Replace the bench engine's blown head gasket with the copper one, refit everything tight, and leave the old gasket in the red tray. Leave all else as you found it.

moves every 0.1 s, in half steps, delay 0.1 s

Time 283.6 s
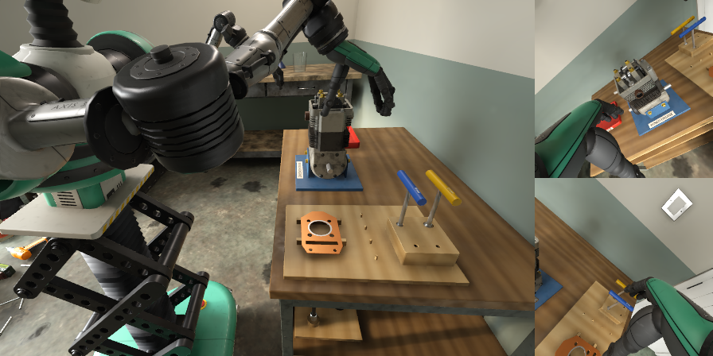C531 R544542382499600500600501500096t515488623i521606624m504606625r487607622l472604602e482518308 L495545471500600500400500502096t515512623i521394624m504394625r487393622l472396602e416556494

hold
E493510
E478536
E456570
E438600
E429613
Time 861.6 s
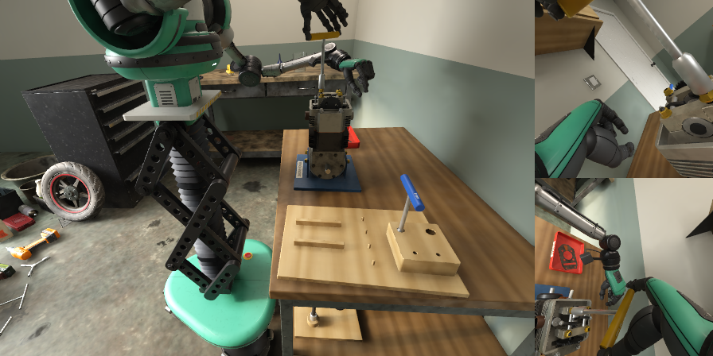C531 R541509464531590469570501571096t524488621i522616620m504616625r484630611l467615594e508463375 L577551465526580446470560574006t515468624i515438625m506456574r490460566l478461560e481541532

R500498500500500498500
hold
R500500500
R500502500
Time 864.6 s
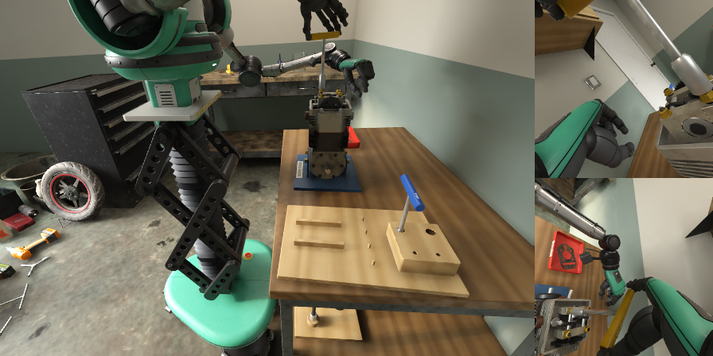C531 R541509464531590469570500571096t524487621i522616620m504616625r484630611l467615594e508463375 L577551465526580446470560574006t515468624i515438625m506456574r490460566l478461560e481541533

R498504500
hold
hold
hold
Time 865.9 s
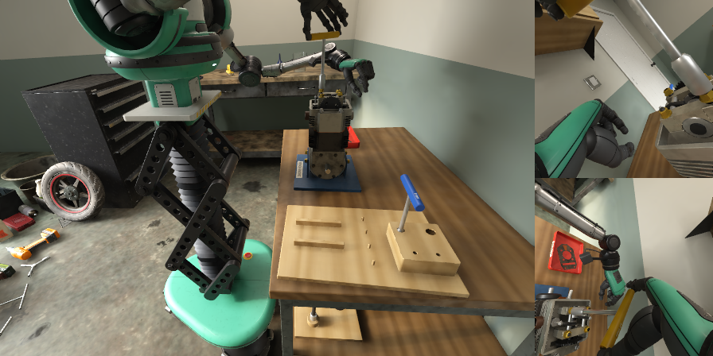C531 R541509464531590469570500571096t524487621i522616620m504616625r484630611l467615594e508463375 L577551465526580446470560574006t515468624i515438625m506456574r490460566l478461560e481541533

R500504500
hold
hold
hold
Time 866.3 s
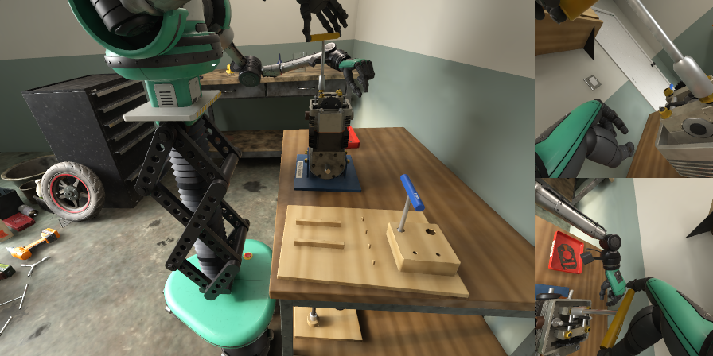C531 R541510464532590469570500571096t524487621i522616620m504616625r484630611l467615594e508463375 L577551465526580446470560574006t515468624i515438625m506456574r490460566l478461560e481541533

R500500500500508500500
R500500500500518500500
R502500502500526500500
R502498502500530500500
R500498502500526500500
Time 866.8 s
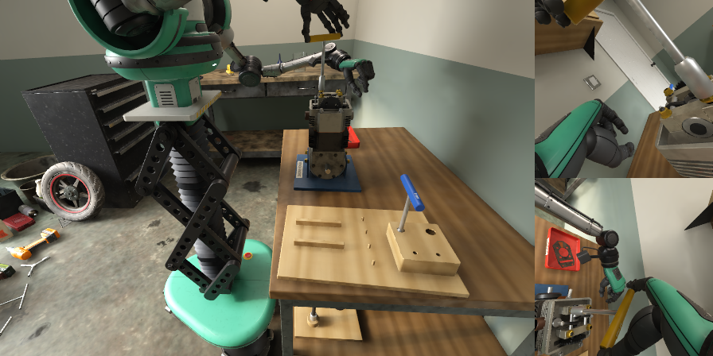C531 R541510464527590465579501562096t524487621i522616620m504616625r484630611l467615594e508462380 L577551465526580446470560574006t515468624i515438625m506456574r490460566l478461560e481541533

R500498502500522500500
R502498500
R500498500
R500498498500500498500
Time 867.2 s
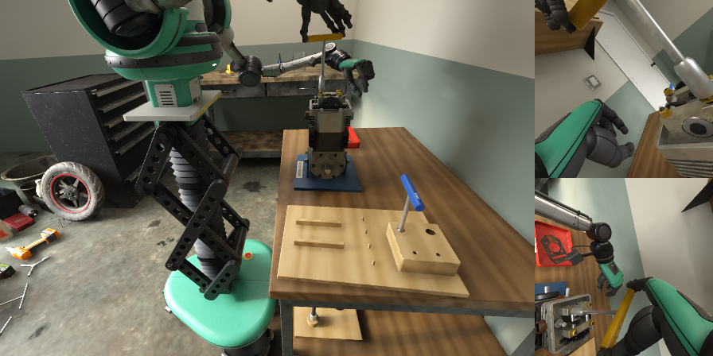C531 R541510464522590462586501552096t524487621i522616620m505616625r484630611l467615594e508462384 L577551465526580446470560574006t515468624i515438625m506456574r490460566l478461560e481541533

hold
R500498500
R500500500
R500504500
R500504500500504500500
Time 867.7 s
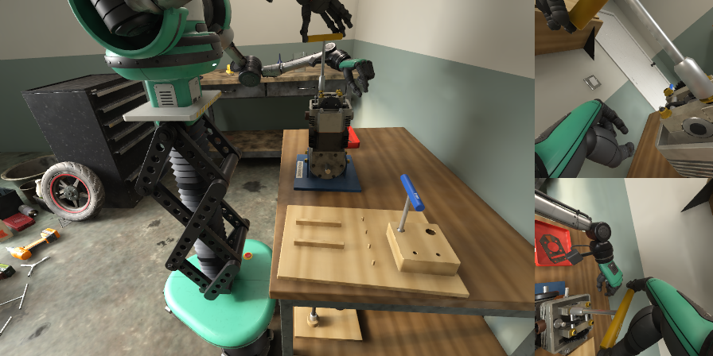C531 R541510464523589461586501552096t524487620i522616620m505616625r484630611l467615594e508462383 L577551465526580446470560574006t515468624i515438625m506456574r490460566l478461560e481541533

R500504500500510500500e497492512
R500502502502512500500e497494514
hold
R500500500500502500500
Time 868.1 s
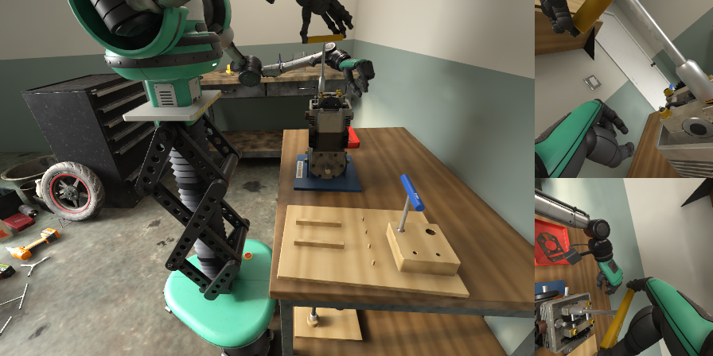C531 R541511464521590461588500547096t524487620i522616620m505616625r484630611l467615594e508461385 L577551465526580446470560574006t515468624i515438625m506456574r490460566l478461560e481541533

hold
hold
Rt510497499i501509495m500510497
Rt511489496m500520490
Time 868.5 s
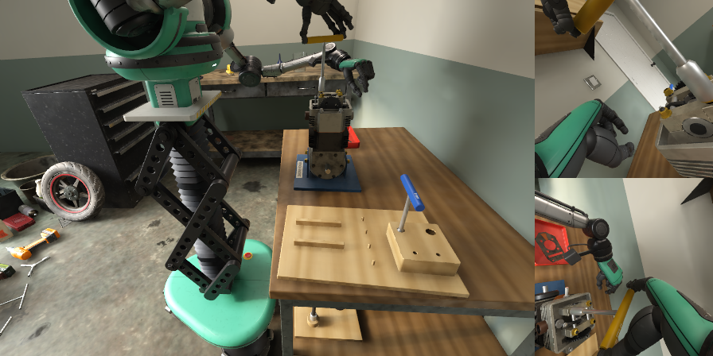C531 R542511464520590460589501546096t524487620i522617619m505616625r484630611l467615594e508461385 L577551465526580446470560574006t515468624i515438625m506456574r490460566l478461560e481541533

Rt506485495i502509495m499520490
Rt493487496i501507495m499516490
Rt487492497m500504498
R500500500t488497498m500498501
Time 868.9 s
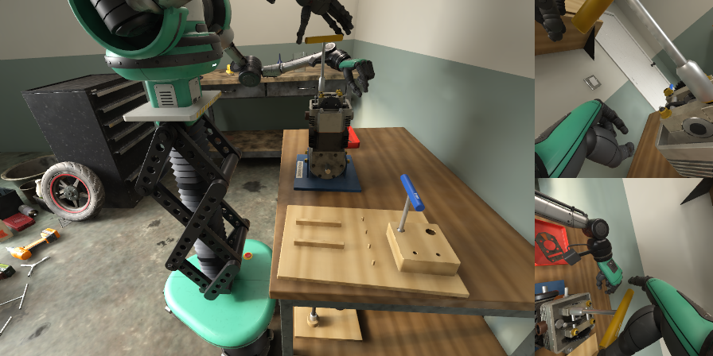C531 R542511464520590460589501546096t528472616i524628612m504639614r484630611l467615594e508461385 L577551465526580446470560574006t515468624i515438625m506456574r490460566l478461560e481541533

Rm500496503
Rt496499500m500497502
Rt498500500
hold
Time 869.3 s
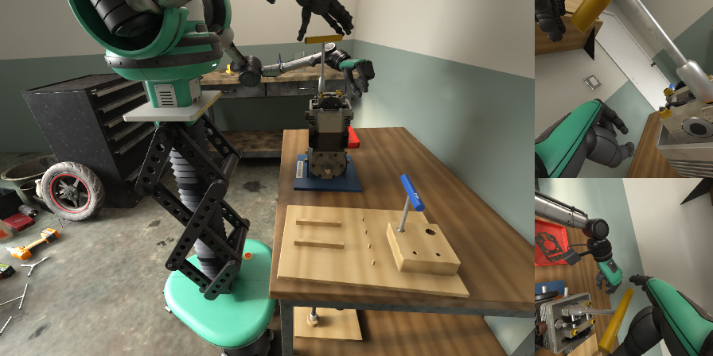C531 R542511464520590460589500546096t518471615i524629611m504636616r484630611l467615594e508461385 L577551465526580446470560574006t515468624i515438625m506456574r490460566l478461560e481541533

hold
R494496505510488497500
R491492509520476494500
R498494502526466494500
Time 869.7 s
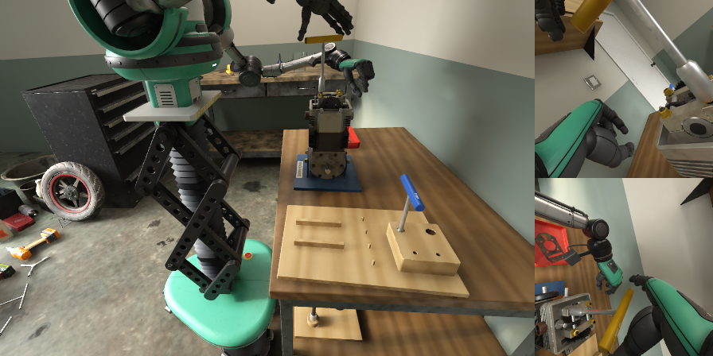C531 R541511464522590463588499548096t517470614i524629611m504635617r484630611l467615594e508462384 L577551465526580446470560574006t515468624i515438625m506456574r490460566l478461560e481541533

R511500493528462494500
R530498495529462491500
R537490509527464492500
R515488533524470494500
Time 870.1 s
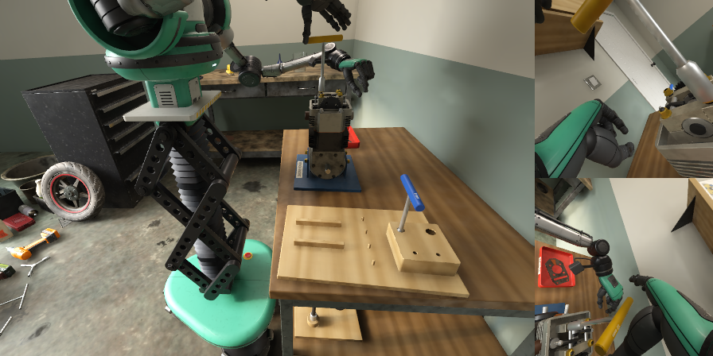C531 R544510465533594487573484567096t517470614i524629611m504635617r484630611l467615594e508467369 L577551465526580446470560574006t515468624i515438625m506456574r490460566l478461560e481541533

R487490553518476494500e504514504
R479496576510486497500e510500545
R496498589e513496579
R530500586e512500583
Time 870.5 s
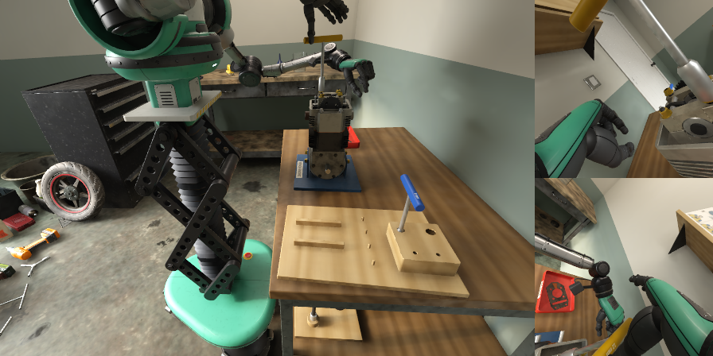C531 R544508475537593504560473575096t517470614i524629611m504635617r484630611l467615594e509471369 L577551465526580446470560575006t515468624i515438625m506456574r490460566l478461560e481541533

R560502567t502499499
R585502530t505499499
R592502494t505499499
R580498453t505500500
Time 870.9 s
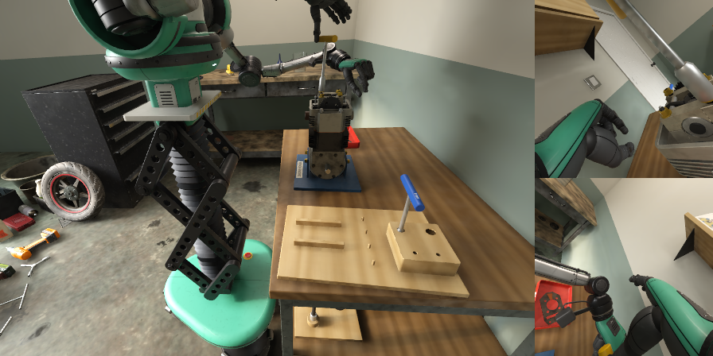C531 R556509489536593504560473576096t520468613i524629611m504635617r484630611l467615594e511473383 L577551465526580446470560574006t515468624i515438625m506456574r490460566l478461560e481541533

R558498431t505501501
R531498445t505501501
R512500475t505501501
Rt494501501
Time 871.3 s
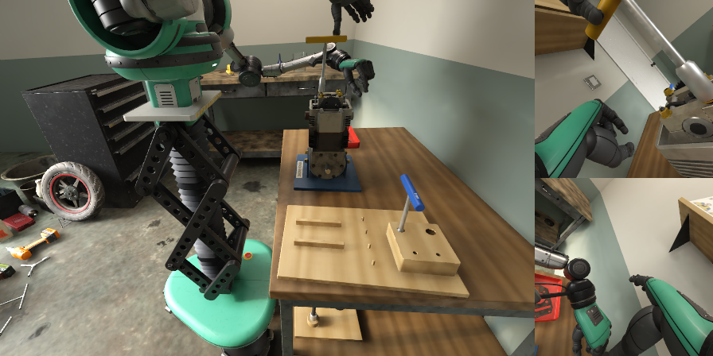C531 R566509479537593505560472575096t528469614i524629611m504635617r484630611l467615594e511475375 L577551465526580446470560575006t515468624i515438625m506456574r490460566l478461560e481541533

Rt486500500
Rt484500499
Rt483501498
hold
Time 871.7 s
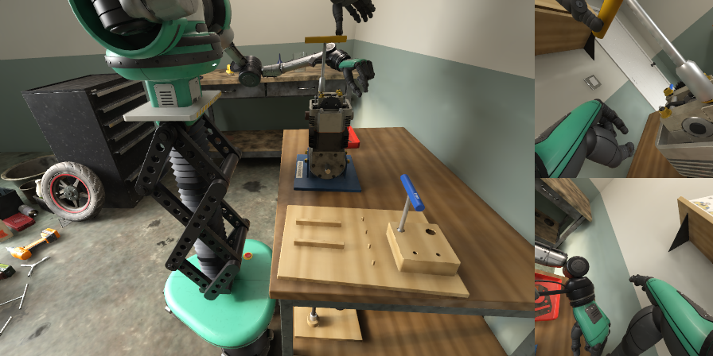C531 R566509479537593505560472575096t514470614i524629611m504635617r484630611l467615594e511475375 L577551465526580446470560574006t515468624i515438625m506456574r490460566l478461560e481541533

R500498496t505499500
Rt505499501
Rt505498500
Rt505499500
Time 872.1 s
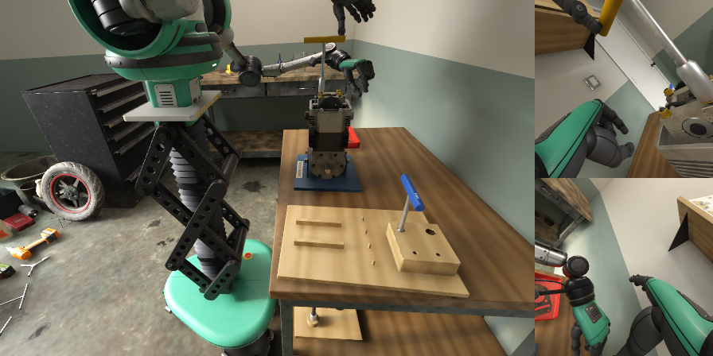C531 R566509479537593505560472575096t513470614i524629611m504635617r484630611l467615594e511475375 L577551465526580446470560574006t515468624i515438625m506456574r490460566l478461560e481541533

hold
Rt503499500
R495500492e497490492
R483502467
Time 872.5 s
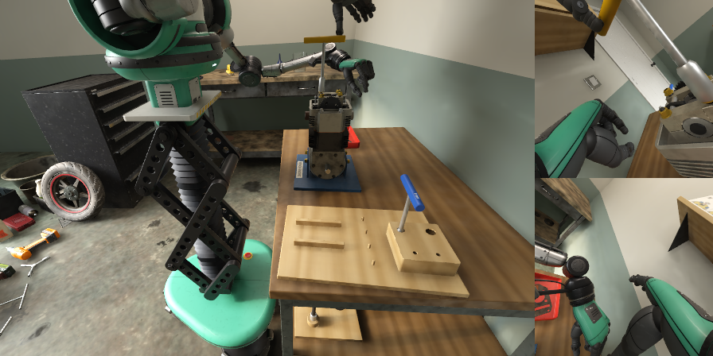C531 R566509479537593505560472575096t518472616i524629611m504635617r484630611l467615594e511474375 L577551465526580446470560574006t515468624i515438625m506456574r490460566l478461560e481541533

R467502441
R440504439t499494496
R420500459
R410498500t498495496
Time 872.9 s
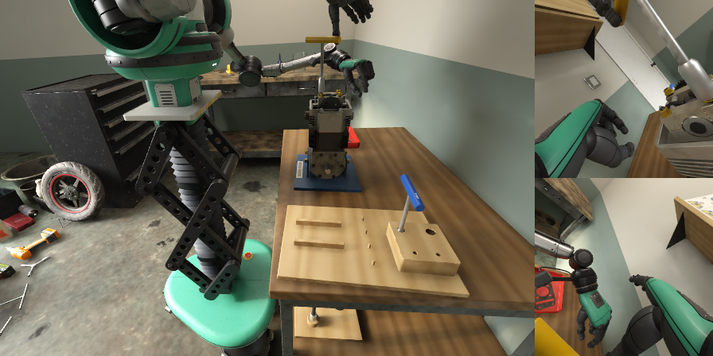C531 R560509470537593505560472575096t518472616i524629611m504635617r484630611l467615594e509474365 L577551465526580446470560574006t515468624i515438625m506456574r490460566l478461560e481541533

R417498538e502480524
R438500574
R472500591t501500500
R514500591t505500501
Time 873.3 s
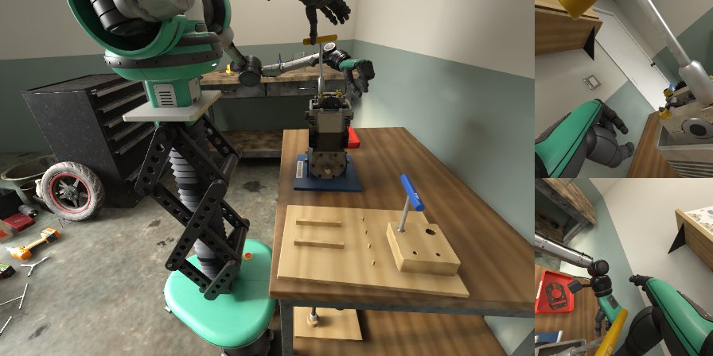C531 R545509474537593505560472575096t515468613i524629611m504635617r484630611l467615594e509471367 L577551465526580446470560575006t515468624i515438625m506456574r490460566l478461560e481541533

R549502574t505501501
R576500543t505502502
R589500510t505502501e502508522
R585500468t505502501
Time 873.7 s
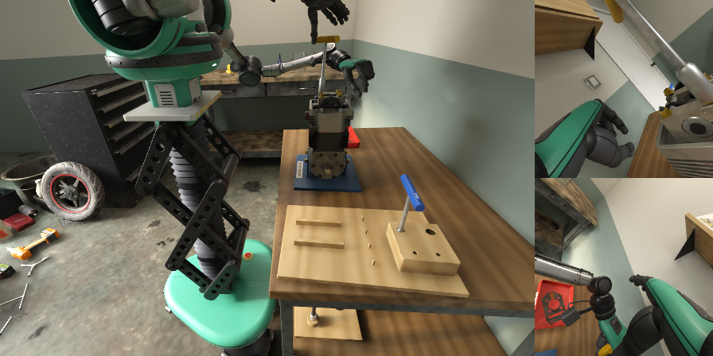C531 R552510490536593504560473576096t520469614i524629611m504635617r484630611l467615594e511473383 L577551465526580446470560574006t515468624i515438625m506456574r490460566l478461560e481541533

R568500436t502501500
R534500413t503500500
R500500408t505499499
R459498419t505499499
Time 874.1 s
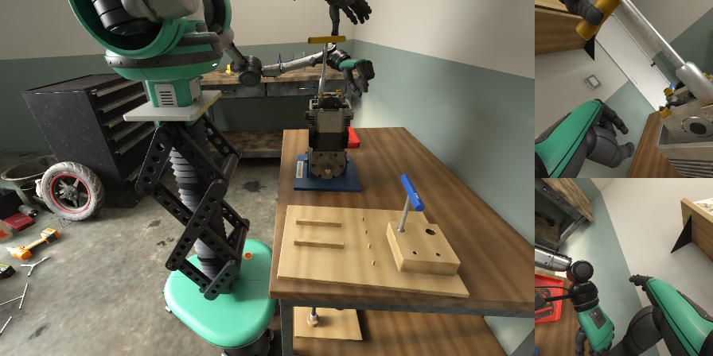C531 R565510478537593505560473575096t527471615i524629611m504635617r484630611l467615594e511475371 L577551465526580446470560574006t515468624i515438625m506456574r490460566l478461560e481541533

R429498444t501499499e482490431
R410498484t500499500e487482465
R411500520
R429502557t499499499
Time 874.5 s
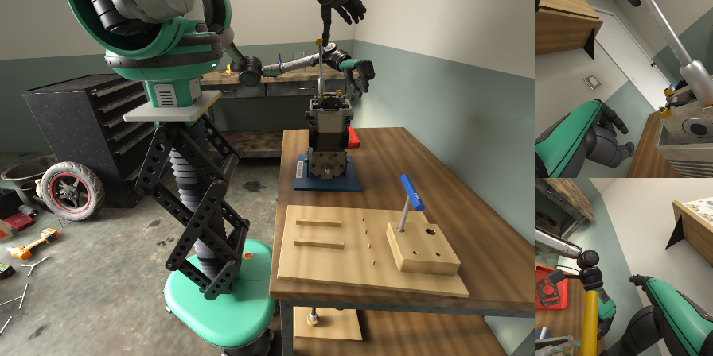C531 R551510468537593505559472575096t529471615i524629611m504635617r484630611l467615594e508473363 L577551464526580446470560575006t515468624i515438625m506456574r490460566l478461560e481541533

R455500580t493499499
R494500591t496499499
R532500585t503500500
R566500560t507500500e506504564
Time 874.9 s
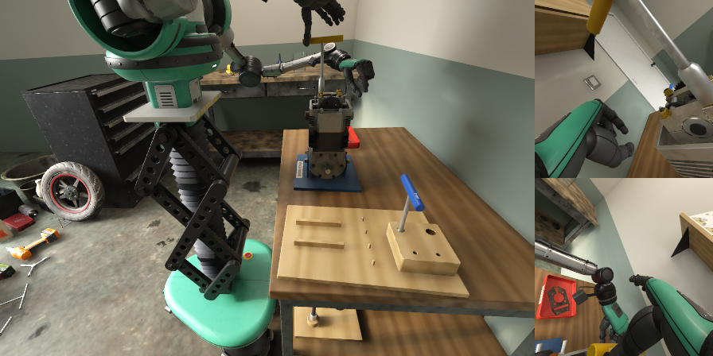C531 R544510482537593505560473575096t524469614i524629611m504635617r484630611l467615594e510472374 L577551465526580446470560575006t515468624i515438625m506456574r490460566l478461560e481541533

R585500528t503500500e504508540
R589500488t498501500e503508506
R578502453t498501500e501510472
R553500421t502501500
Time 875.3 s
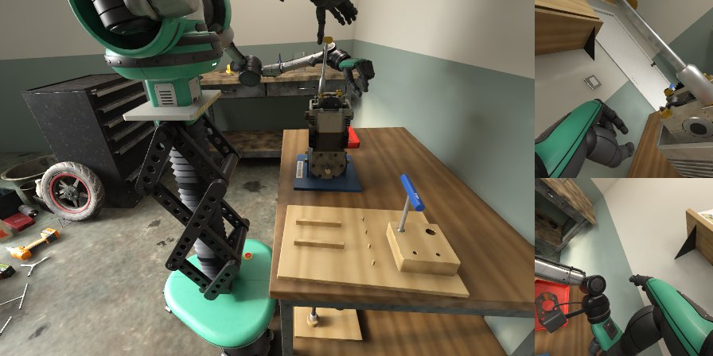C531 R558510489536593504560473576096t529469614i524629611m504635617r484630611l467615594e511473384 L577551465526580446470560574006t515468624i515438625m506456574r490460566l478461560e481541533

R520498408t506500500
R476498412
R443500429t501500500
R416500463t496500500e486490451
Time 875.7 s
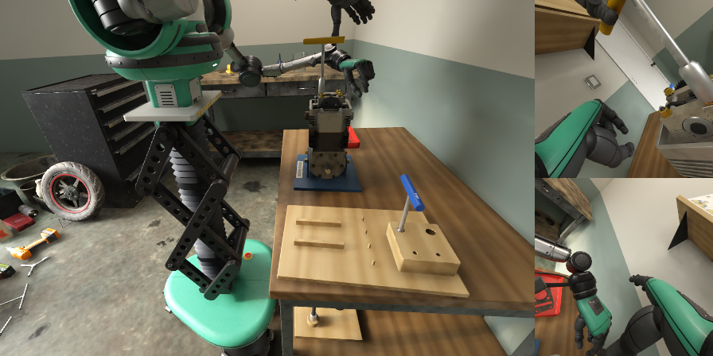C531 R564510473537593505560472575096t533470614i524629611m504635617r484630611l467615594e510475369 L577551465526580446470560574006t515468624i515438625m506456574r490460566l478461560e481541533

R410500500e493484485
R417500542t500499500e504484526
R440502570t503499500e514490561
R476500589t501500500e516492585
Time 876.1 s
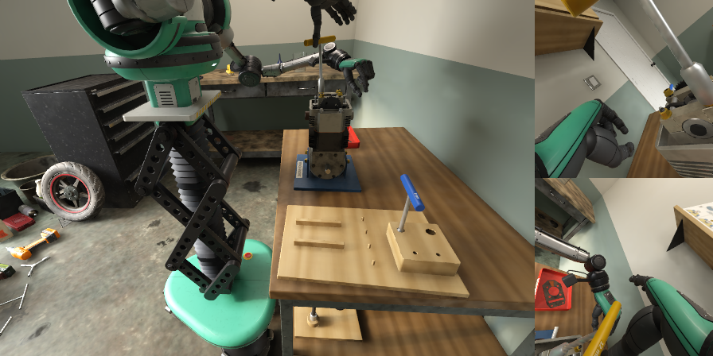C531 R546510473537593505559472575096t530470615i524629611m504635617r484630611l467615594e509472368 L577551465526580446470560575006t515468624i515438625m506456574r490460566l478461560e481541533

R512500591t494500500e512494587
R549502574t495500499
R575500548t502500499
R591500508t507499499
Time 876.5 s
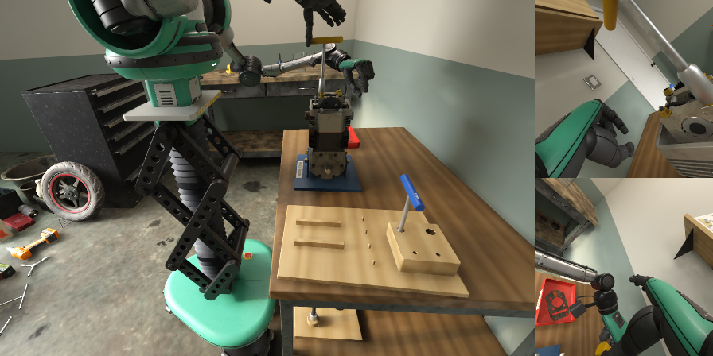C531 R549510489536593504560473576096t527470614i524629611m504635617r484630611l467615594e511473383 L577551465526580446470560574006t515468624i515438625m506456574r490460566l478461560e481541533

R588500470t508499500
R568498434t502500500
R536498414t494499500e495504426
R496500408t493497498e488496411
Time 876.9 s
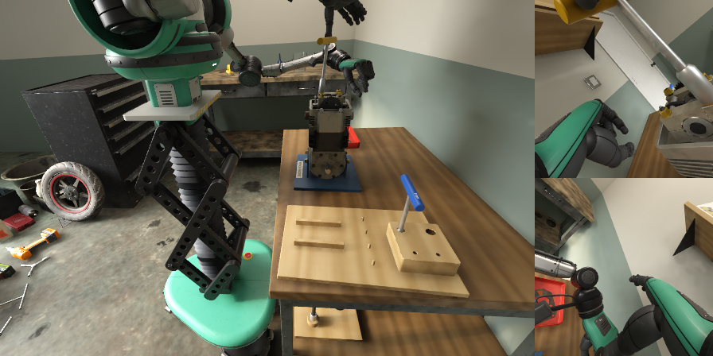C531 R565510482537593505560473575096t534472615i524629611m504635617r484630611l467615594e511475376 L577551465526580446470560574006t515468624i515438625m506456574r490460566l478461560e481541533

R464500417t497499499
R445500443t502499499
R443500471t506499499
R455498492t506498499
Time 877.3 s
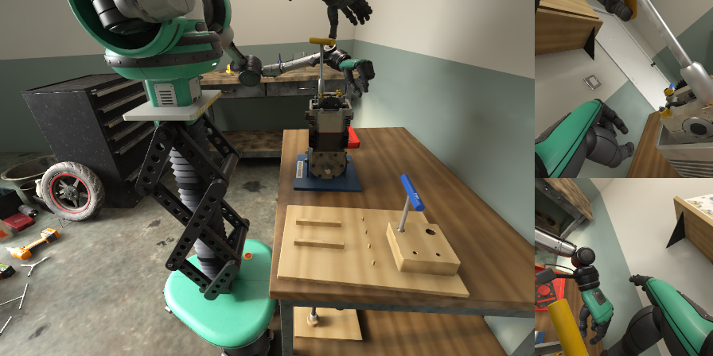C531 R558510468537593505559472575096t531471615i524629611m504635617r484630611l467615594e508475362 L577551465526580446470560574006t515468624i515438625m506456574r490460566l478461560e481541532

R470496499t502498499
R488484497t498498499
R499470494t494497498
R501458494t496497498
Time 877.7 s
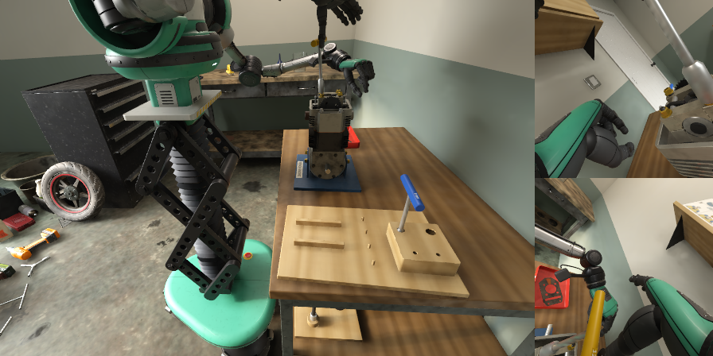C531 R554509467537593505559472576096t530471615i524629611m504635617r484630611l467615594e508473361 L577551465525580446470560574006t515468624i515438625m506456574r490460566l478461560e481541532

R498458496498496500500t501498498
R494474497494476505500t509498498
R490492497489454511500t511498498
R486502495487440513500t509499499
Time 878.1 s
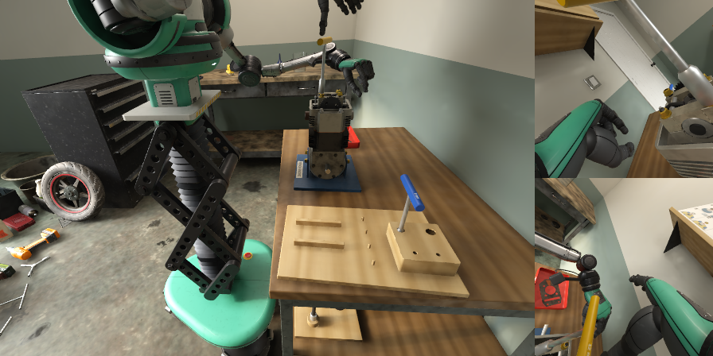C531 R552502466535594506552475582096t533468613i524629611m504635617r484630611l467615594e507472359 L577551465526580446470560574006t515468624i515438625m506456574r490460566l478461560e481541532

R483504493487436513500t505500499
R481504494487434513500
R482504496485434515500
R480504498485434515500
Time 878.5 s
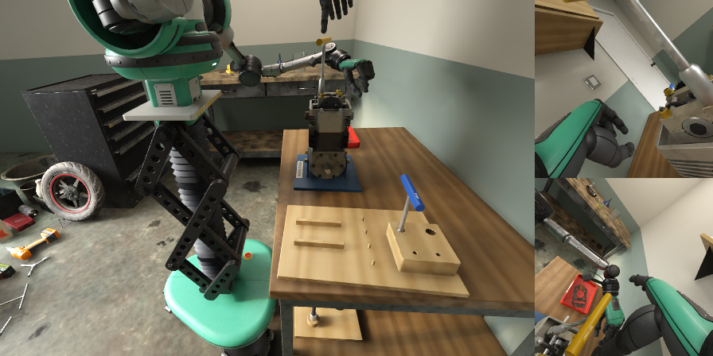C531 R549503465522597510513487598096t540469612i524629611m504635617r484630611l467615594e508477360 L577551465526580446470560575006t515468624i515438625m506456574r490460566l478461560e481541532

R480504500485434513500
R482506500485432513500
R482506498485432513500
R482512498485434513500e510496571
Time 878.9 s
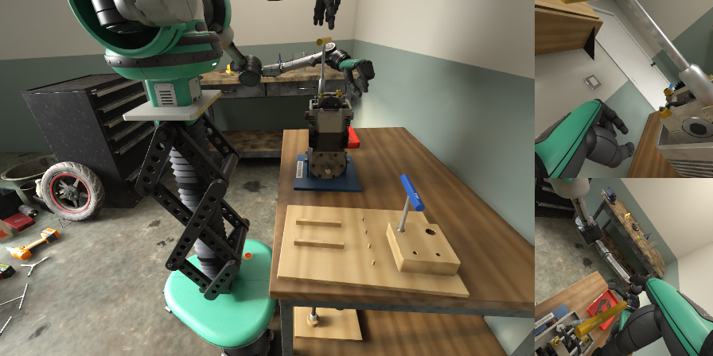C531 R544504465509599507468496595096t540468612i524629611m504635617r484630611l467615594e511481372 L577551465526580446470560574006t515468624i515438625m506456574r490460566l478461560e481540532

R482520498487440513500
R488538499489458509500
R492550501494478505500
R498556498496492500500
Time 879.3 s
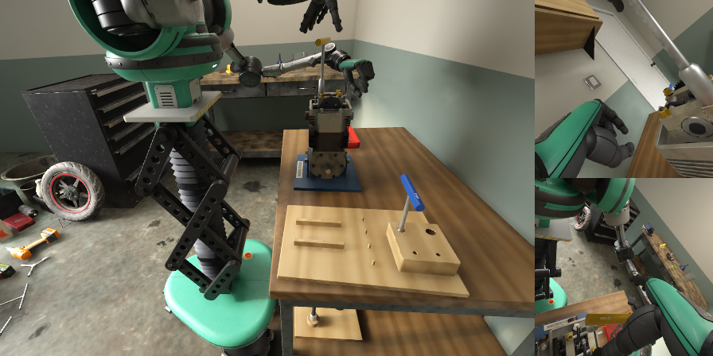C531 R541509464500600501437499578096t540468612i524629611m504635617r484630611l467615594e513483382 L577551465526580446470560574006t515468624i515438625m506456574r490460566l478461560e481541533

R498546498
R500526498500500500500
hold
hold
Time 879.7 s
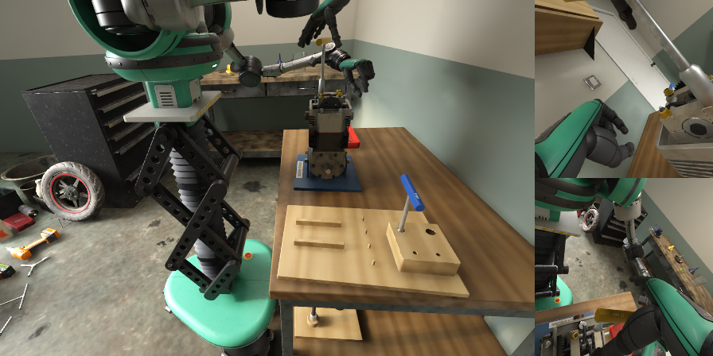C531 R541517464499600501436499576096t540468612i524629611m504635617r484630611l467615594e513486381 L577551465526580446470560575006t515468624i515438625m506456574r490460566l478461560e481541533

hold
hold
hold
R500498500
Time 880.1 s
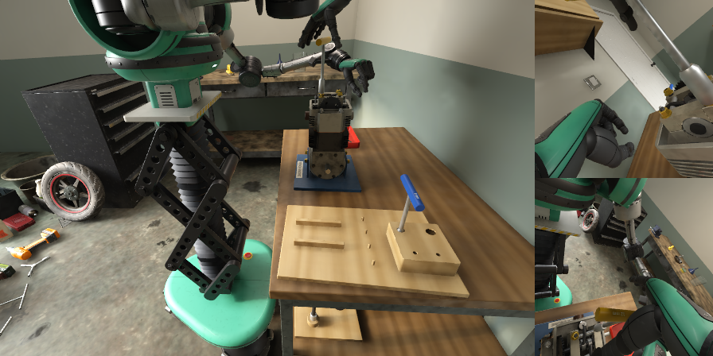C531 R541517464499600501436499577096t540468612i524629611m504635617r484630611l467615594e513486381 L577551465526580446470560574006t515468624i515438625m506456574r490460566l478461560e481541533

R500498502
hold
hold
hold
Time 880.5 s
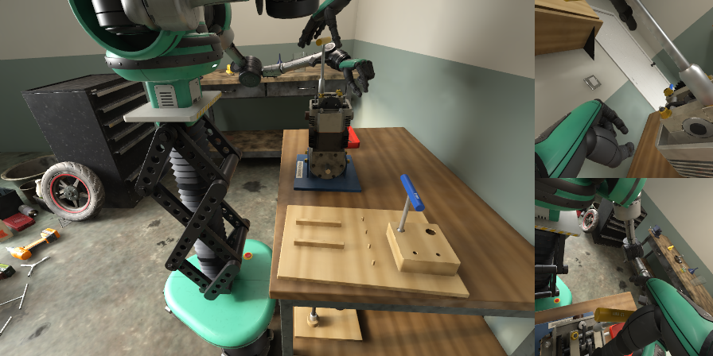C531 R541517464499600501436499577096t540468612i524629611m504635617r484630611l467615594e513486381 L577551465526580446470560574006t515468624i515438625m506456574r490460566l478461560e481541533

hold
Rt492506505i499490507m500487506r502487507
Rt478516510i498484509m500480509r503481510
Rt477526511i499481509m499480508r501481509
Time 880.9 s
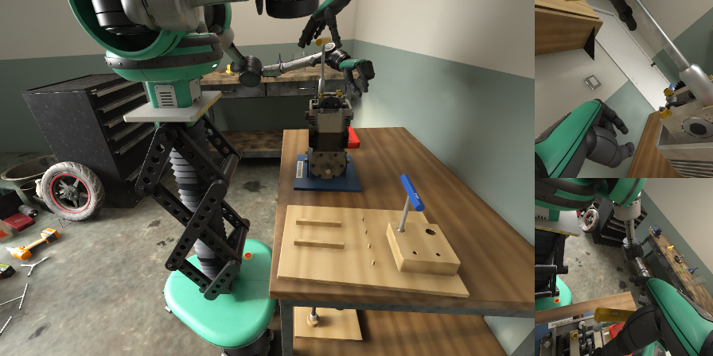C531 R541517464499600501436499577096t535471615i523624615m504627621r486623615l467615594e513486381 L577551465526580446470560574006t515468624i515438625m506456574r490460566l478461560e481541533

Rt483528508i500481508m499479506r499480507
Rt492534506i502480506m498479504r496479505
Rt497533503i502480504m499479502r497479503
Ri501479502m500479500r500479501
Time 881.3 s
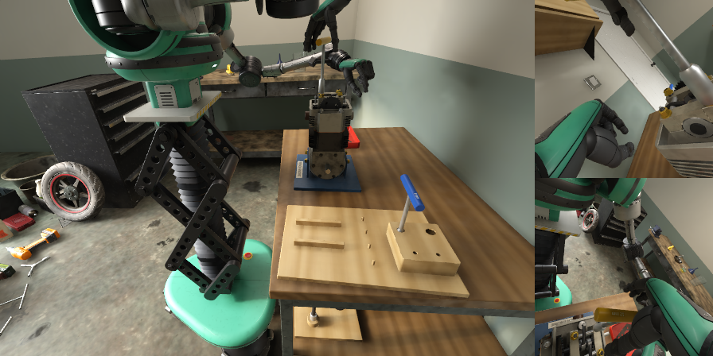C531 R541517464499600501436499577084t514503626i523601625m503602628r485599624l467615594e513486381 L577551465526580446470560574006t515468624i515438625m506456574r490460566l478461560e481541533

Rt501516499i499480500m501479498r502480499
Rt502514498i498480499m501480497r503480498
Rt502511498i498480497m501480495r503481496
Ri498481495m501481493r502481494
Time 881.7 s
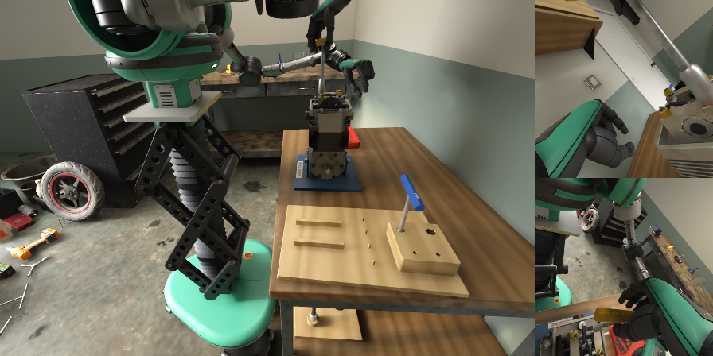C531 R541517464499600501436499577029t514530626i523574626m503575627r485572624l467615594e513486381 L577551465526580446470560574006t515468624i515438625m506456574r490460566l478461560e481541533

Ri498481494m501482492r502482493
Rt500501499i499483493m501484492r502483491
R500500498502508500500t500503498i499487494m501486493r503484490
R500500498502522500500t500506497m501486492r503484489
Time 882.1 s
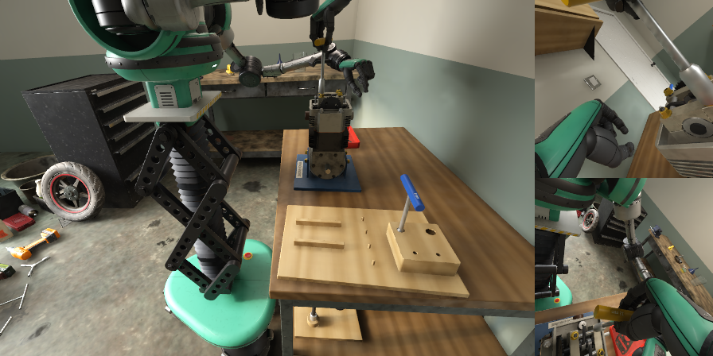C531 R541517464499600500436499576002t515533625i521549620m505553619r487552618l467615594e513486381 L577551465526580446470560574006t515468624i515438625m506456574r490460566l478461560e481541533

R500500496502538500500t501511496i499496498m500486491r501485489
R500498498502550500500t502519494i500495498m499486490r500486488e493498446
R502498498502558500500t503527491i500495497m503486488r503486488
R502498498502562498500t504531490i500495498m503486488r503487488
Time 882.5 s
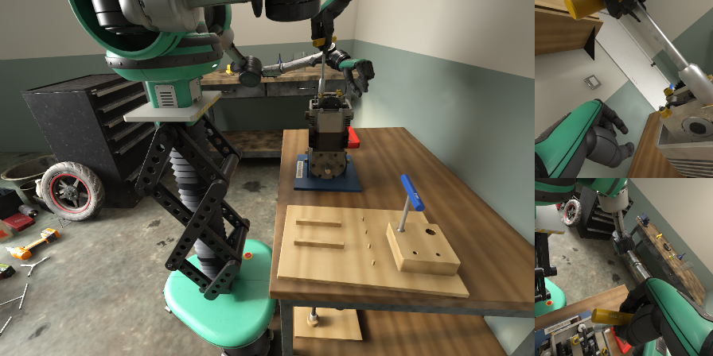C531 R541518465498600501457498590000t515530624i520541616m504548617r489543612l467615594e512487372 L577551465526580446470560574006t515468624i515438625m506456574r490460566l478461560e481540533

R502498498502558498500e489484449
R502496498502546498500t505530490i500502500m501493496r500499499
R502496498502532498500m502488494r501499498
Rm500488494r501496496
